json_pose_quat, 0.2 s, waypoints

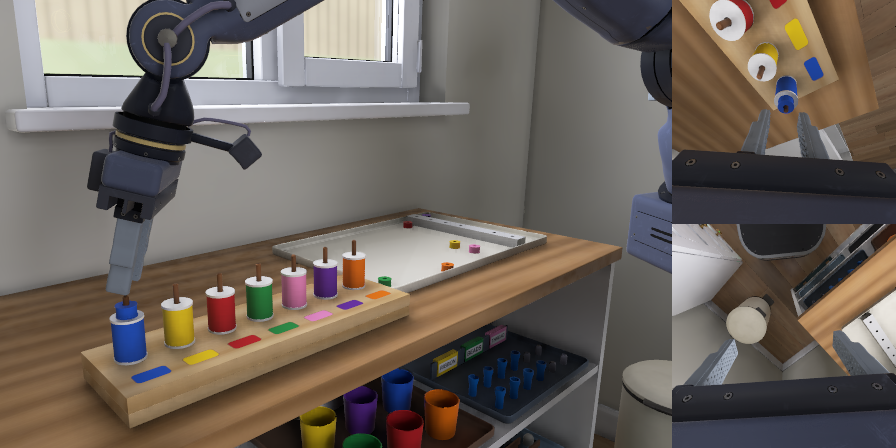R 377 -9 292, 0 0 -100, 0 100 0, 110. L -8 830 120, -1 26 -97, -100 -2 0, 31. Base. Camera -527 665 289, 97 -8 -23, -8 -100 0
{"right": {"position": [0.377, -0.009, 0.292], "rotation": [0.001, 0.000, -1.000, 0.001], "gripper": 0.110}, "left": {"position": [-0.008, 0.830, 0.120], "rotation": [0.091, -0.709, 0.693, 0.093], "gripper": 0.031}, "base": [0.000, 0.000, 0.000]}

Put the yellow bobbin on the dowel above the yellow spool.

{"right": {"rotation": [0.001, 0.000, -1.000, 0.000]}, "left": {"position": [0.086, 0.742, 0.150], "rotation": [0.099, -0.656, 0.744, 0.085]}, "base": [0.000, 0.000, -0.001]}
